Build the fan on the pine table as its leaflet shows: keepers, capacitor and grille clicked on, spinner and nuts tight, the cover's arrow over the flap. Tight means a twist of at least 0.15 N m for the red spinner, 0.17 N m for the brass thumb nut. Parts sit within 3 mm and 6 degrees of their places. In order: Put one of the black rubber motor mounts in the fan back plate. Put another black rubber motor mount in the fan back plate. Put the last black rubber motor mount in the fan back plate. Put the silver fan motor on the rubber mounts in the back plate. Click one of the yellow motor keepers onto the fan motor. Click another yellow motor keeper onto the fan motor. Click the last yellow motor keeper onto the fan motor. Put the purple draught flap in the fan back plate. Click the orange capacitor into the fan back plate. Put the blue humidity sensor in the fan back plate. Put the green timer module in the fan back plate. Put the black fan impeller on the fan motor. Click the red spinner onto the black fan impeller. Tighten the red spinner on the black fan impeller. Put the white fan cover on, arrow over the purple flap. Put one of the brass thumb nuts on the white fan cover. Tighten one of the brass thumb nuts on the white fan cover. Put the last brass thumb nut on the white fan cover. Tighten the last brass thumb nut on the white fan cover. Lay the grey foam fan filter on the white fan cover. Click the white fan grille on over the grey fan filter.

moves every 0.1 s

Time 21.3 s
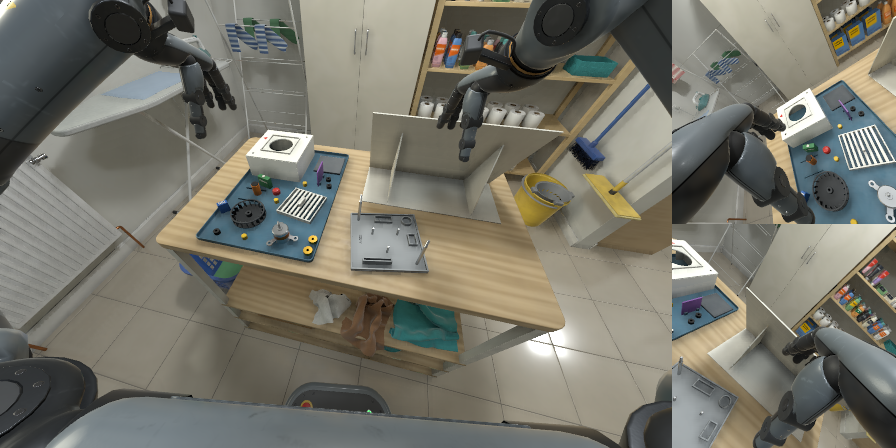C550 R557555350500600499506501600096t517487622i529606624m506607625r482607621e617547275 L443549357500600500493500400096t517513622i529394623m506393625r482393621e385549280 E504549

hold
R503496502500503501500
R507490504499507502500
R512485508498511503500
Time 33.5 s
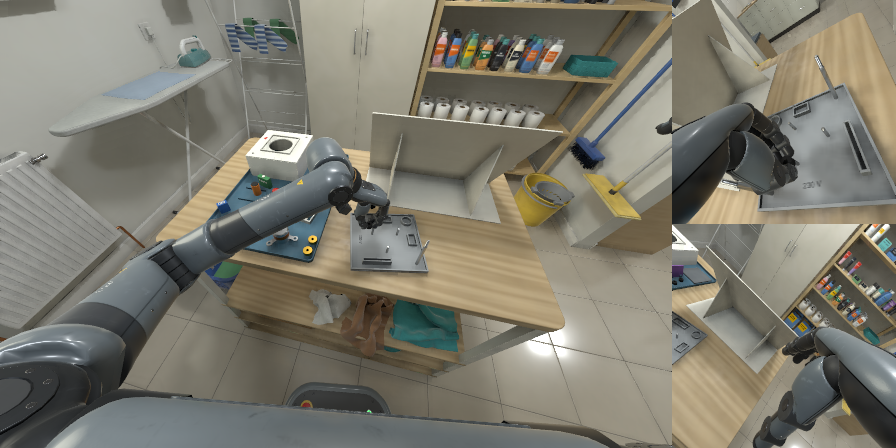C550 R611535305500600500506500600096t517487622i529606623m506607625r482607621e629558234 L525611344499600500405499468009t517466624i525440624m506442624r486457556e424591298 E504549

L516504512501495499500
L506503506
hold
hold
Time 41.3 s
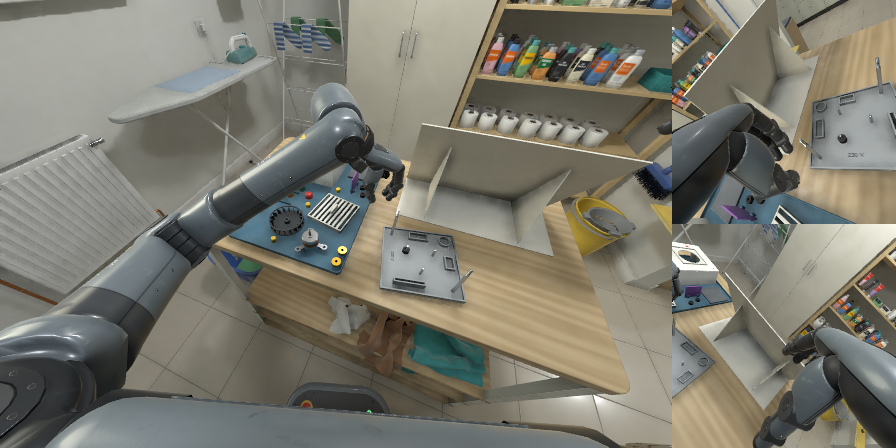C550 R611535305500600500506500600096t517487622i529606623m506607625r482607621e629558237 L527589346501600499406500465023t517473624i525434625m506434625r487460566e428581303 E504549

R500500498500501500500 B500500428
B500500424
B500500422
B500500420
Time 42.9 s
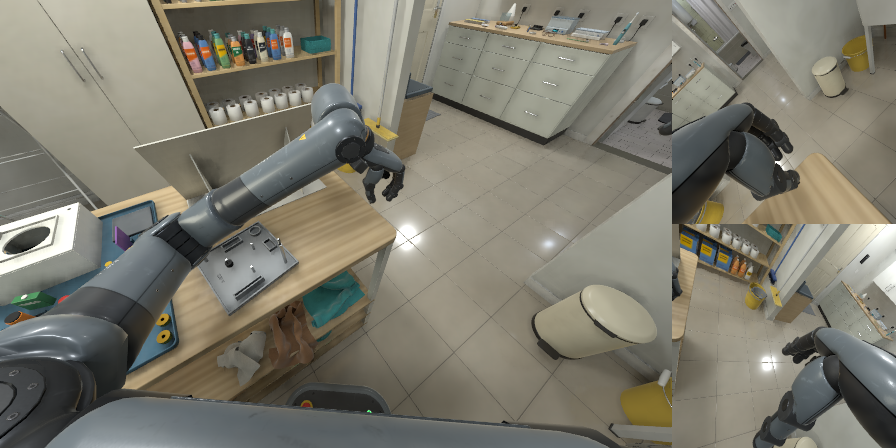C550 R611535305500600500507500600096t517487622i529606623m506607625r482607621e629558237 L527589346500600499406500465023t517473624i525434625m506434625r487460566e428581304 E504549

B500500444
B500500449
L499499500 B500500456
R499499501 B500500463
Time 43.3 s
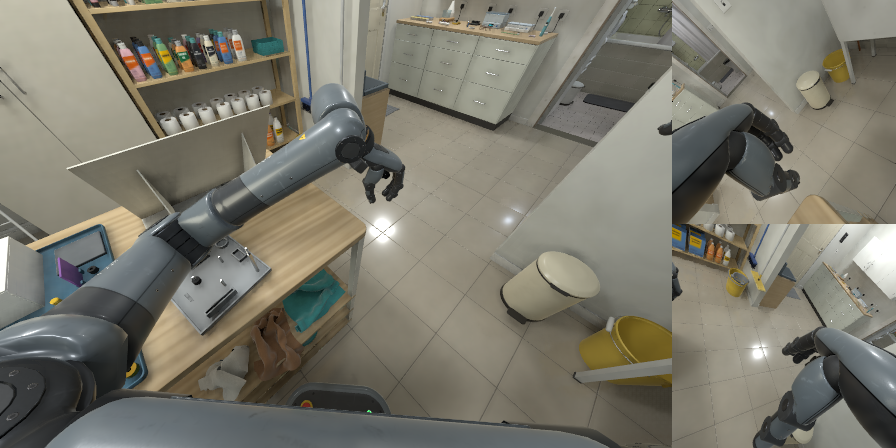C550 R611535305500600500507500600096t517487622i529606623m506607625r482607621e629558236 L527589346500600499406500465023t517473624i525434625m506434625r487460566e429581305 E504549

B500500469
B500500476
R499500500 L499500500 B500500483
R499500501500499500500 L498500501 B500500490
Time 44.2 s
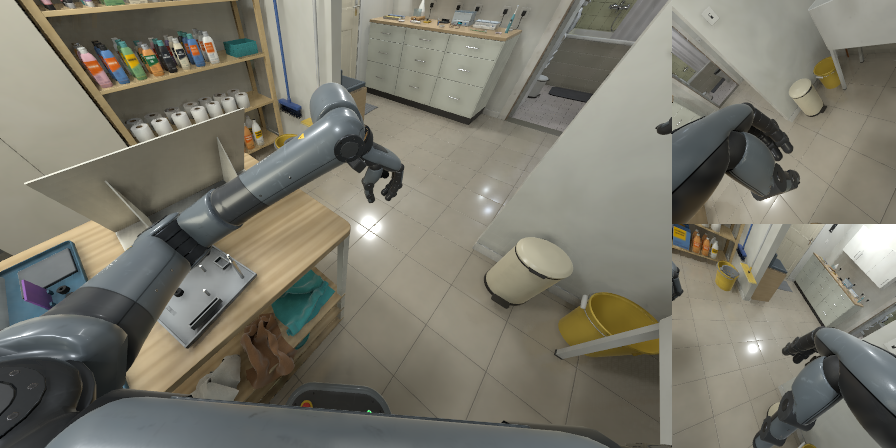C550 R611535305500600500506500600096t517487622i529606623m506607625r482607621e629558234 L527589346501600499406500465023t517473624i525434625m506434625r487460566e430581306 E504549

hold
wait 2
E510499
E532497
E563493
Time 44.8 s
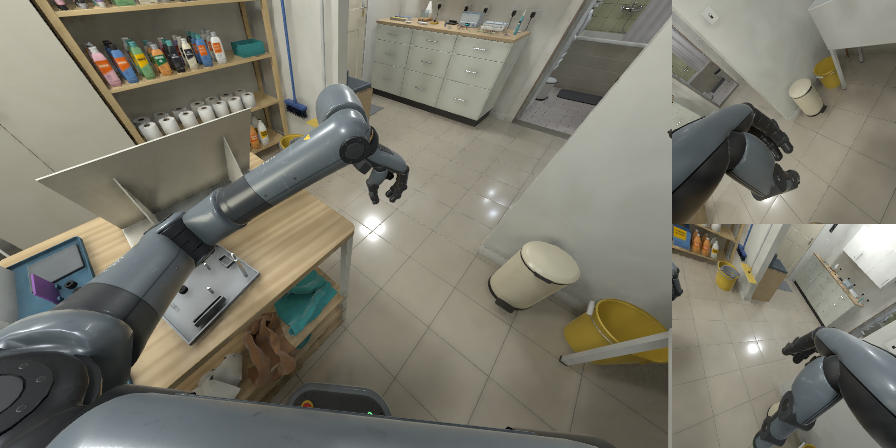C550 R614535300500600500510500599096t517487622i529606623m506607625r482607621e629558229 L532589344501600499405500469023t517473624i525434625m506434625r487460566e433581308 E506549

E595490
E622487
E641486
E649485
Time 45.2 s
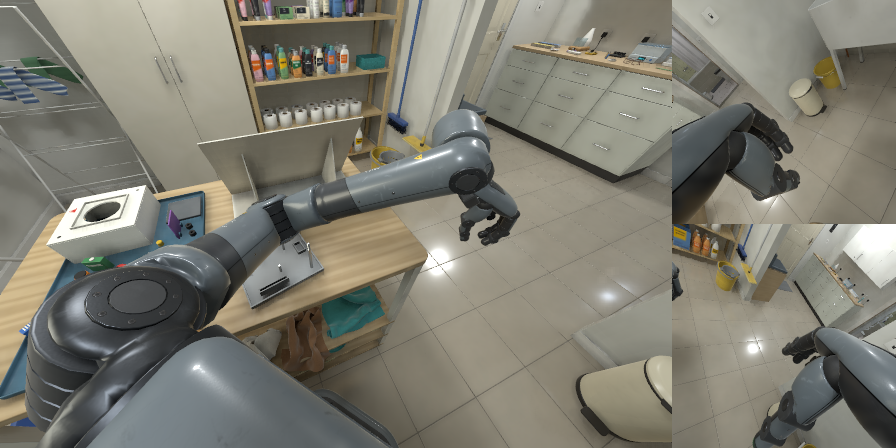C547 R634536240500600500554500584096t517487622i529606623m506607625r482607621e615559169 L581590317500600499401500516023t517473624i525434625m506434625r487460566e477583330 E533546

E647485
E635486
E612488
E582491
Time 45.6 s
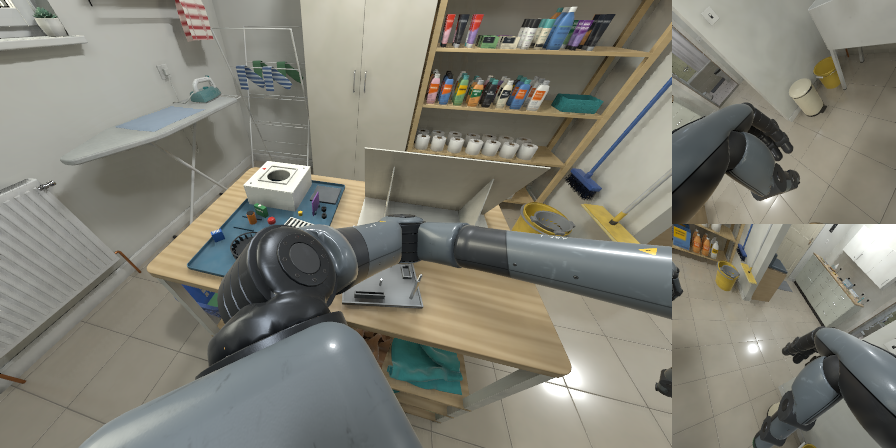C543 R617538162500600500592500538096t517487622i529606623m506607625r482607621e562561115 L617591255500600499428500569023t517473624i525434625m506434625r487460566e539584325 E568543

hold
hold
hold
hold
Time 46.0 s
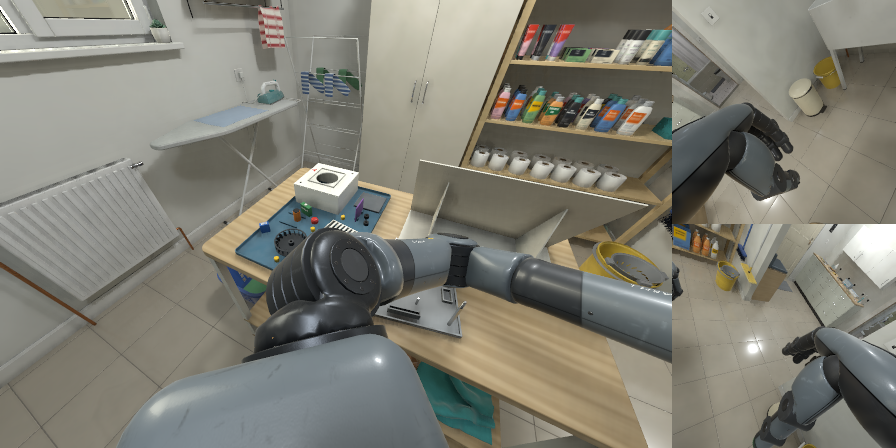C542 R605538144500600500597500523096t517487622i529606623m506607625r482607621e543561106 L620592236500600499440500580023t517473624i525434625m506434625r487460566e554584317 E577542

hold
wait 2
L495494510500502500500t500502500i500497500m500497500
L488489521500504500500
L481488532500505500500
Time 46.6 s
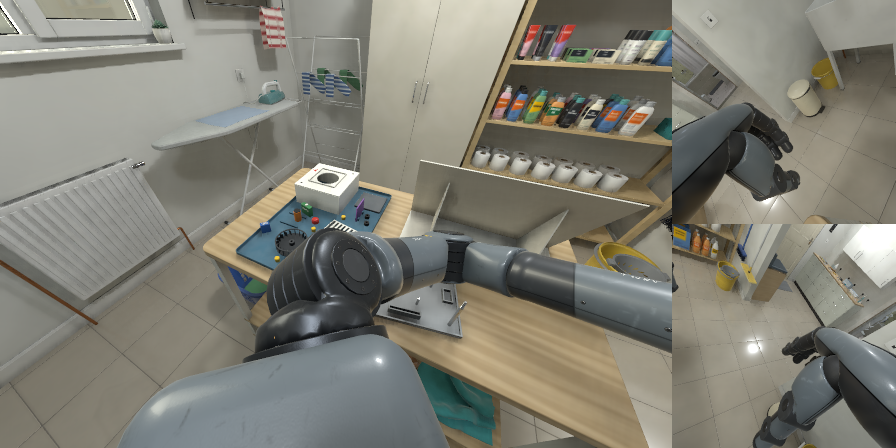C542 R605538144500600500597500523096t517487622i529606623m506607625r482607621e542561106 L618590240500600499442500582026t517474624i525432625m506432625r487460566e552584321 E577542

L475490540500506500500
L470492544500507500500
L468493544501507500500
L467494544501507501500
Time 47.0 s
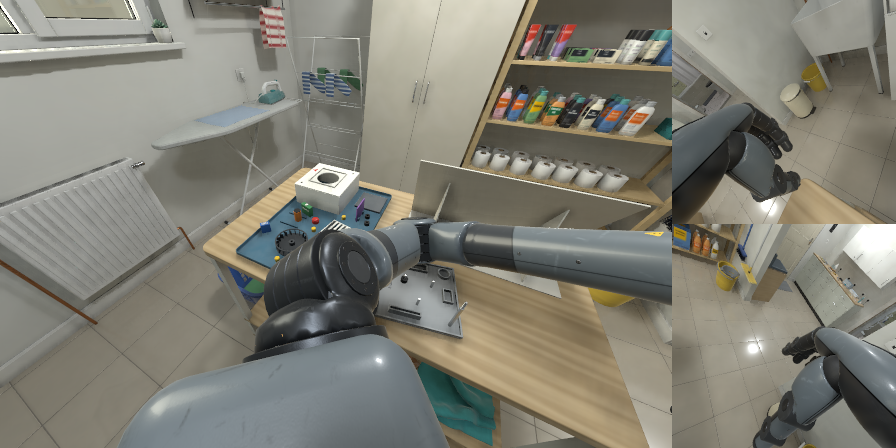C542 R605538144500600500597500523096t517487622i529606623m506607625r482607621e542561106 L607586256501600499449501586028t517475624i526431625m506431625r487460566e540586333 E577542

L466496544500507501500
L465498543500506501500
L464499542501506501500
L463500542501507501500
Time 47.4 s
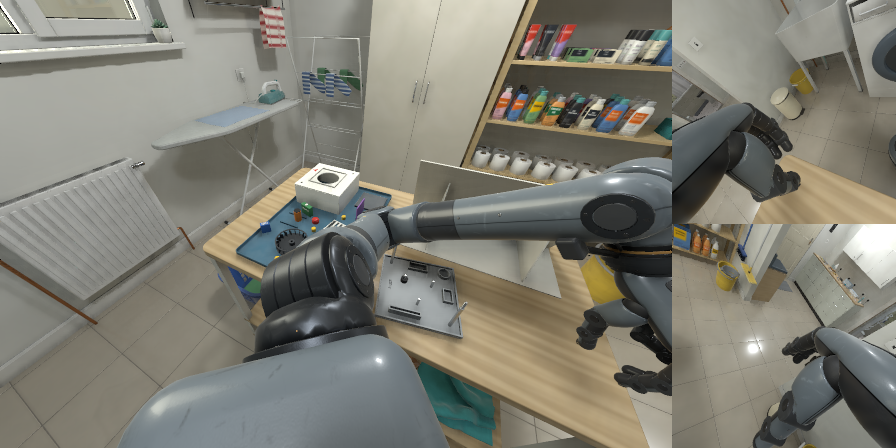C542 R605538144500600500597500523096t517487622i529606623m506607625r482607621e542561106 L591585277501600499458501591028t517475624i526431625m506431625r487460566e523587343 E577542

L463501541501507501500e459507511
L462502541501506502500e458506508
L462503541500506502500e451494512
L462503541500507501500e446483514
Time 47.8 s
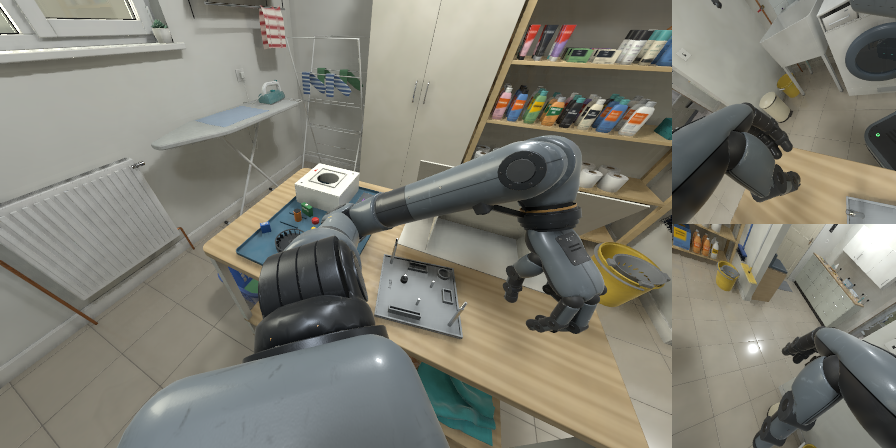C542 R605538144500600500597500523096t517487622i529606623m506607625r482607621e542561106 L574585295501600499467501594028t517475624i526431625m506431625r487460566e502589348 E577542

L462503541501508501500e446483510
L463504540501508501500e448482505
L463505540500508501500e449480501
L463506541500508501500e454481497
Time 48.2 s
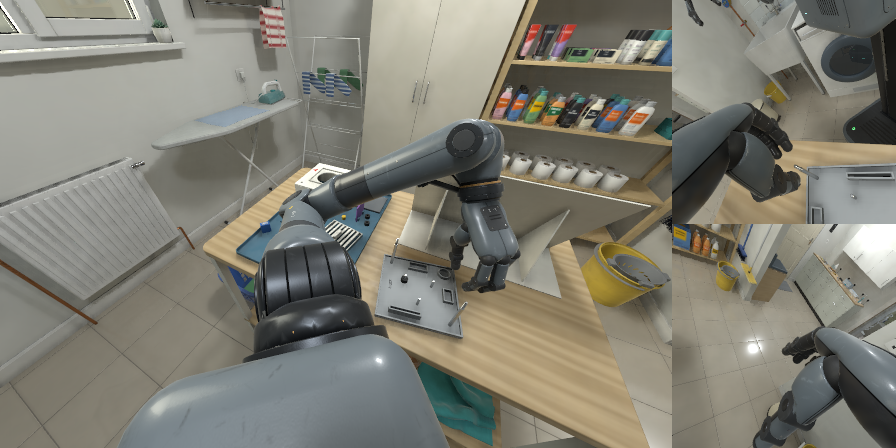C542 R605538144500600500597500523096t517487622i529606623m506607625r482607621e543561106 L558587313501600499478501598028t517475624i526431625m506431625r487460566e479581350 E577542

L464507541501509501500e459481495
L465508542501509502500e462479494
L466508543500510502500e467476494
L467508544500511501500e471474494
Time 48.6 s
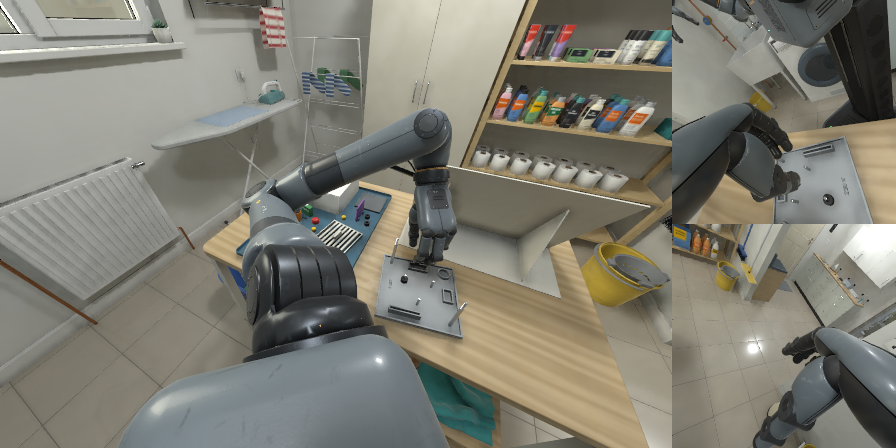C542 R605538144500600500597500523096t517487622i529606623m506607625r482607621e543561106 L542591331500600499491501600028t517475624i526431625m506431625r487460566e462574347 E577542

L469509544501512501500e478471496
L471511546501513501500e485469498
L474511548500514501500e491466500
L478512550500516500500e501471503
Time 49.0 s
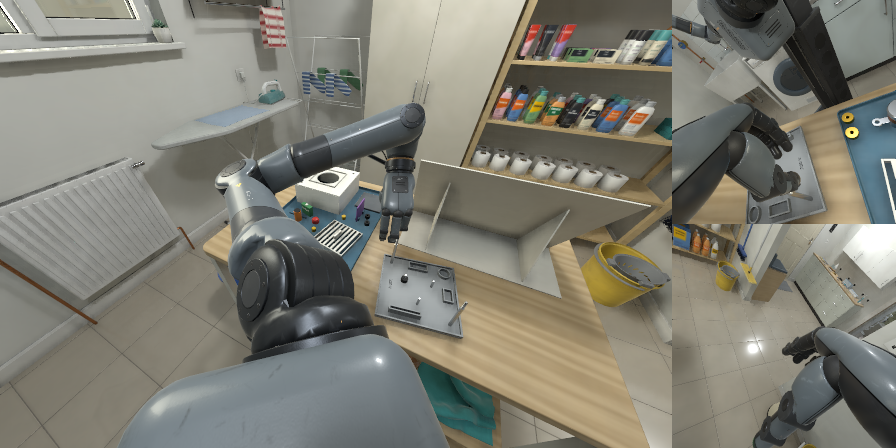C542 R605538144500600500597500523096t517487622i529606623m506607625r482607621e543561106 L531595348500600499508501600028t517475624i526431625m506431625r487460566e455560345 E577542

L481513551501517500500e509478505
L487513550501518501500e517474508
L493513549501519501500e524469509
L499514547501519500500e532471510
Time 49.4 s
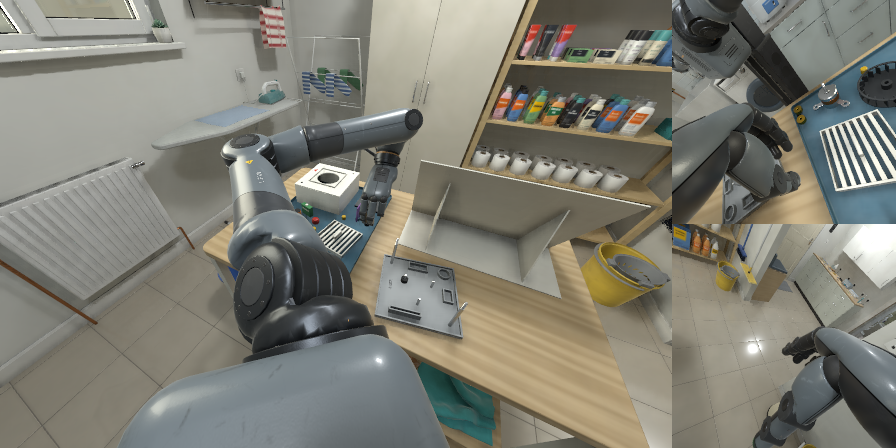C542 R605538144500600500597499523096t517487622i529606623m506607625r482607621e543561106 L523601372500600499537501593028t517475624i526431625m506431625r487460566e462549349 E577542

L504515544501519500500e538473509
L508514538501517500500
L510513532501515500500
L509512526502512500500
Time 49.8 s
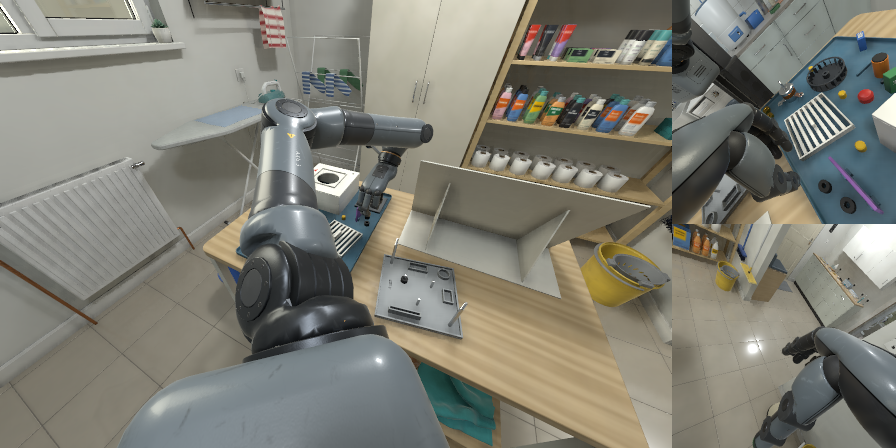C542 R605538144501600500597499523096t517487622i529606623m506607625r482607621e543561106 L525608388500600498559502580028t517475624i526431625m506431625r487460566e482535351 E577542

L508512521502509499500
L506511513502506499500
L503506506
hold
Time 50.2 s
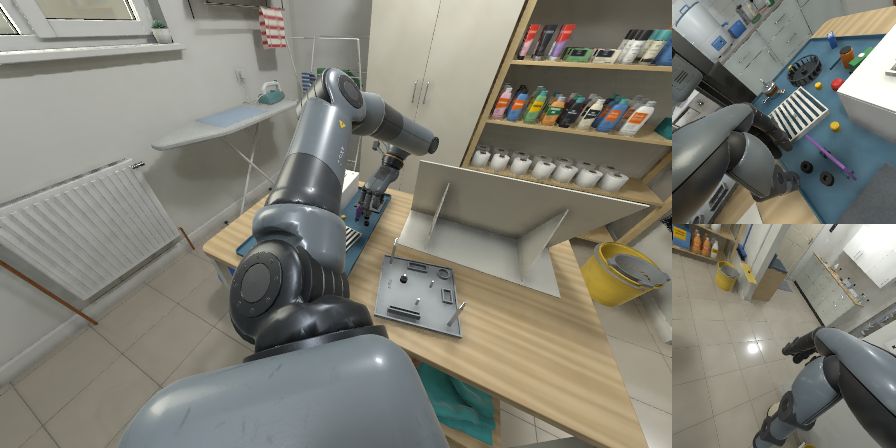C542 R605538144500600500597500523096t517487622i529606623m506607625r482607621e542561106 L527611395500600500567500575028t517475624i526431625m506431625r487460566e498527349 E577542

L499500501500500500500
hold
hold
hold
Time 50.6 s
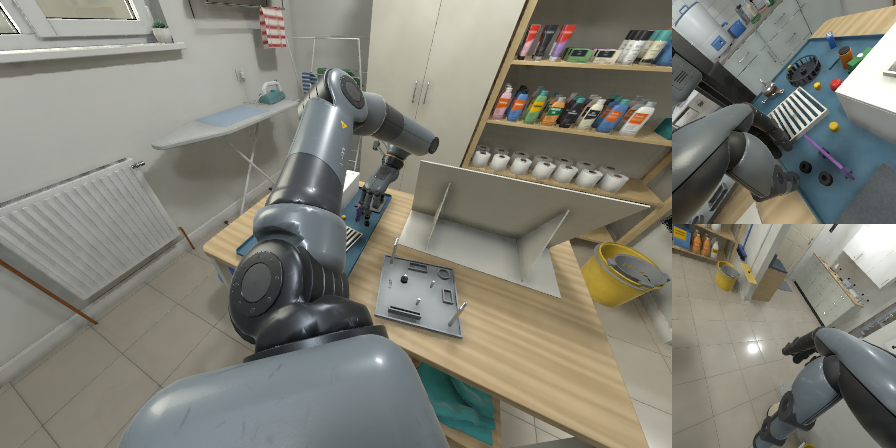C542 R605538144500600500597500523096t517487622i529606623m506607625r482607621e542561106 L528611395500600500567500574028t517475624i526431625m506431625r487460566e499527348 E577542

L499490500
L499479500
L499468500
L499462500
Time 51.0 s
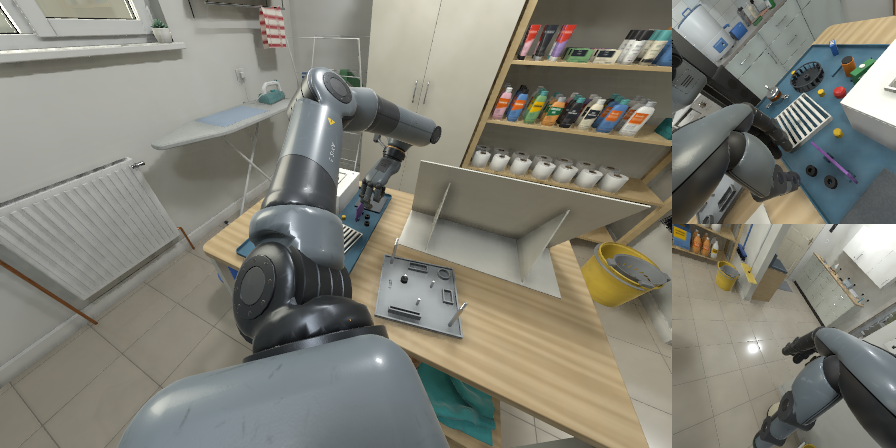C542 R605538144500600500597500523096t517487622i529606623m506607625r482607621e543561106 L528603395500600500567500574028t517475624i526431625m506431625r487460566e493527349 E577542

L499464500
L500468500e490500500
L499473500e501487495
L499478499e506482492
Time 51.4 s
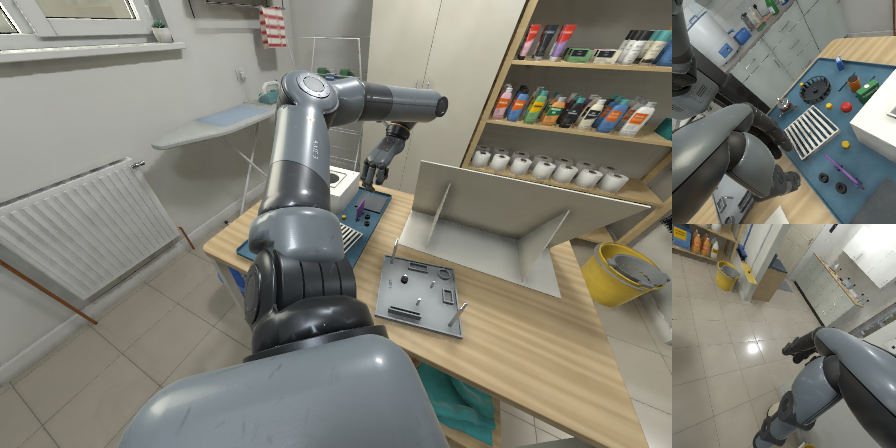C542 R605538144500600500597500523096t517487622i529606623m506607625r482607621e543561106 L528589395501600500567500574028t517475624i526431625m506431625r487460566e488526349 E577542

L500486499e506488494
hold
hold
L499500501
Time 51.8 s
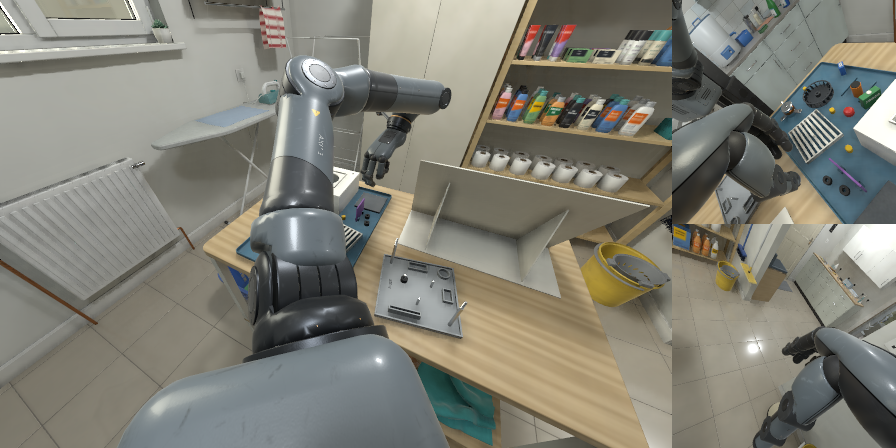C542 R605538144500600500597500523096t517487622i529606623m506607625r482607621e543561106 L528586395500600500567500574028t517475624i526431625m506431625r487460566e490523348 E577542

L500500500501500500500
hold
hold
hold
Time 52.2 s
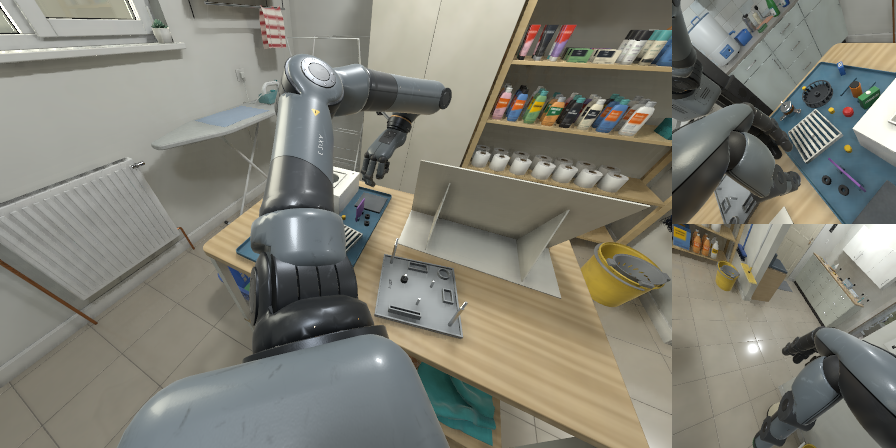C542 R605538144500600500597500523096t517487622i529606623m506607625r482607621e543561106 L528586395500600501567500574028t517475624i526431625m506431625r487460566e489523347 E577542

L499500501
L498501502500499500500
L495504503
L493507503500498499500e494505503
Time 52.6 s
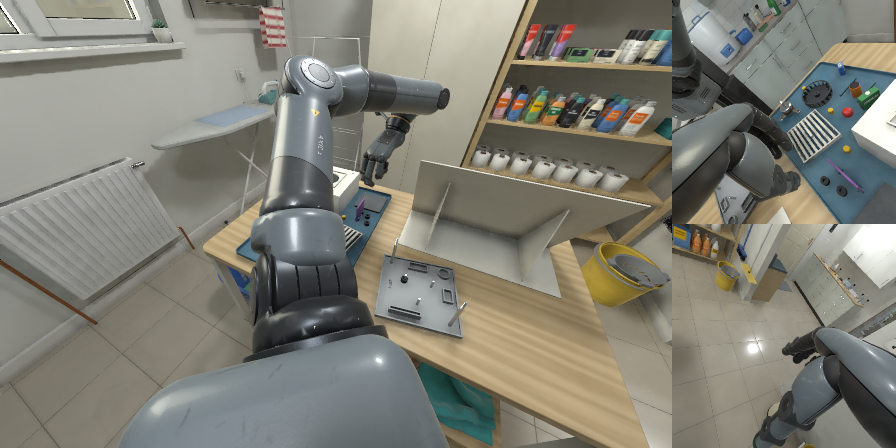C542 R605538144500600500597500523096t517487622i529606623m506607625r482607621e543561106 L527586395500600500566500575028t517475624i526431625m506431625r487460566e489523347 E577542

L492509504501498499500e491506503
L491513505501498500500e492508504
L492517505500498500500e494510504
L495520503500498500500e494513505
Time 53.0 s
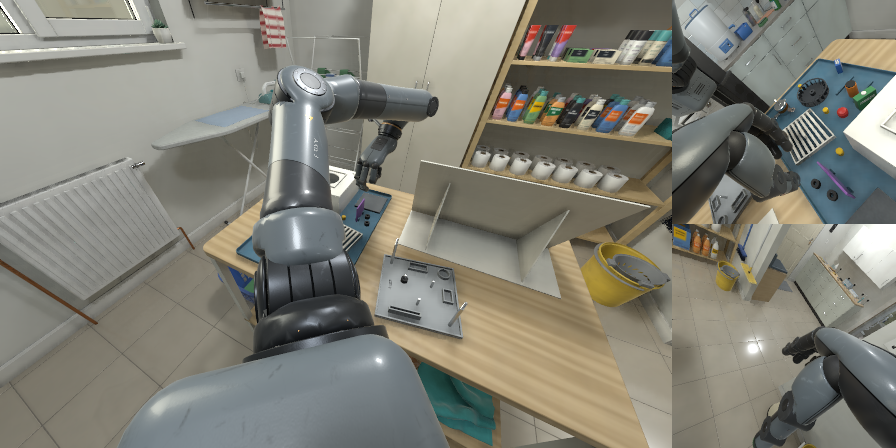C542 R605538144500600500597500523096t517487622i529606623m506607625r482607621e543561106 L523592397501600501564499577028t517475624i526431625m506431625r487460566e486527349 E577542

L497522501e495513505
L501523499
L503522498499501500500
L505521497
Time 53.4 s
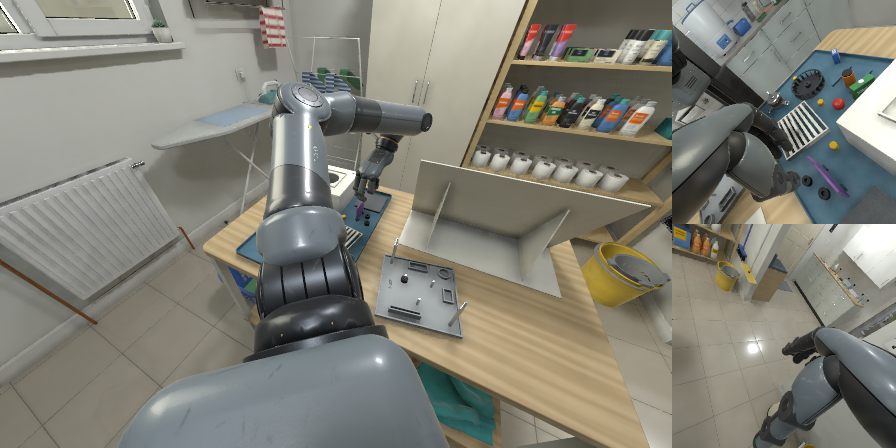C542 R605538144500600500597500523096t517487622i529606623m506607625r482607621e543561106 L523602397501600500564499577028t517475624i526431625m506431625r487460566e485533351 E577542

L507519496500502500500e503509504
L508515495500502500500e505505503
L508510496500502500500e504504502
L505507497e504503502
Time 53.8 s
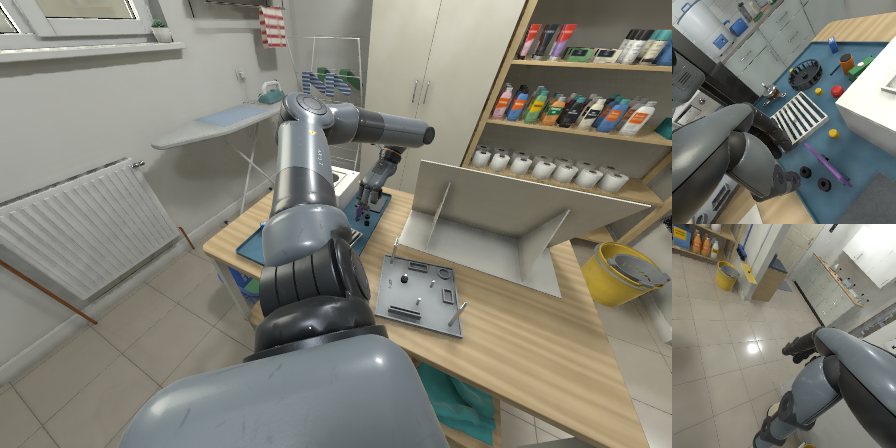C542 R605538144500600500597500523096t517487622i529606623m506607625r482607621e542561106 L527609395500600500566500575028t517475624i526431625m506431625r487460566e486536353 E577542

L502504499500501500500
L501501500
hold
hold
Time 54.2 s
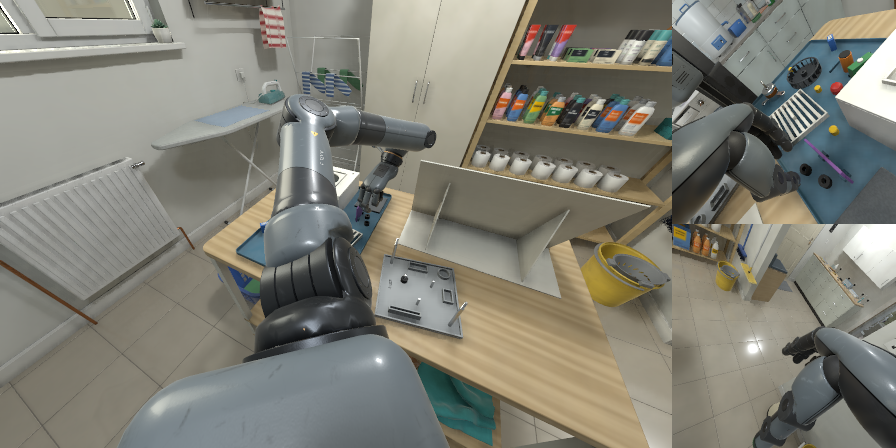C542 R605538144500600500597500523096t517487622i529606623m506607625r482607621e543561106 L528610395500600500567500575028t517475624i526431625m506431625r487460566e487536353 E577542

L498509497
L497518494500500501500
L497523494
L497524496
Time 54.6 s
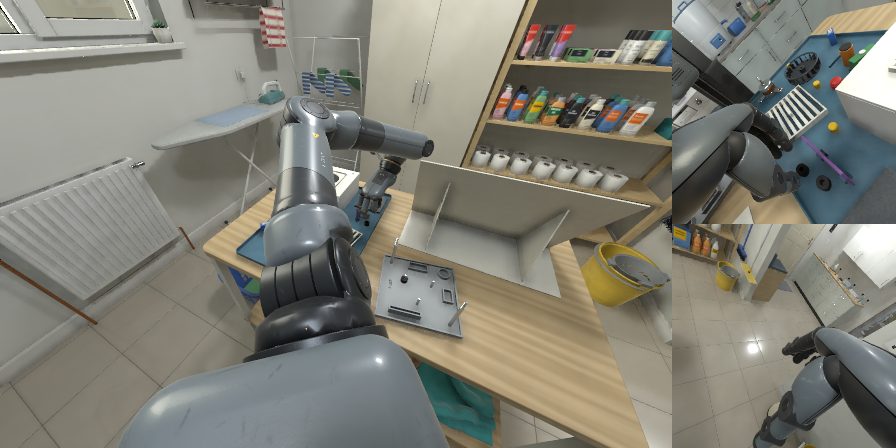C542 R605538144500600500597500523096t517487622i529606623m506607625r482607621e543561106 L527616393499600500567500575028t517475624i526431625m506431625r487460566e487538353 E577542

L498522498
L500519499
L500514500
L500510500
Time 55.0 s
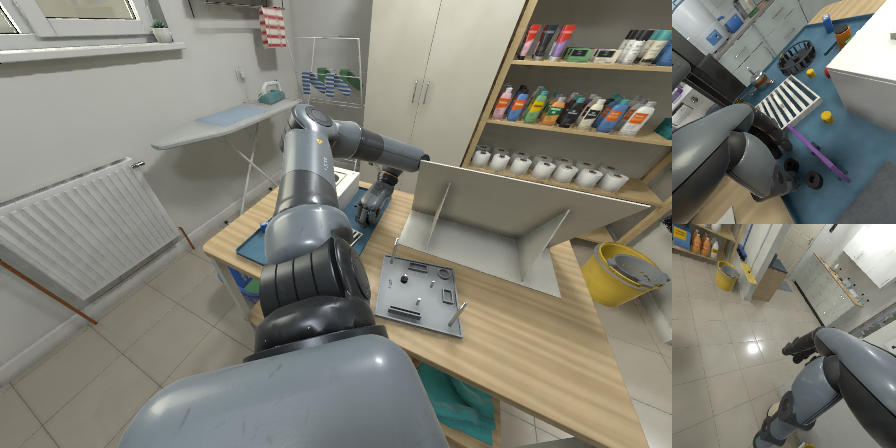C542 R605538144500600500597500523096t517487622i529606623m506607625r482607621e542561106 L526625392499600500567501574028t517475624i526431625m506431625r487460566e488541354 E577542

L500505500
hold
L499500500t500497500i500505500m500504500
Lt500494500i499507500m500506500
